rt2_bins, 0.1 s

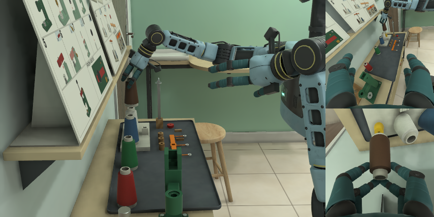R 637 -418 216, 53 -9 -85, 18 98 1, 37, tips 19 -26 130, 19 28 131, -19 6 125, -19 -7 125. L 333 229 383, 48 -77 -42, -87 -39 -29, 112, tips 19 66 131, 19 -66 131, -19 -66 131, -19 66 131. Base. Camera 519 1091 621, -1 -94 -33, -100 2 -2

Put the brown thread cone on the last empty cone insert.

0 128 127 123 128 129 128 204 128 128 128 128 128 128 128 128 128 128 128 128 128 128 128 128 128 128 0 128 128 128 128 128 128 128 128 128 128 128 128 128 128 128
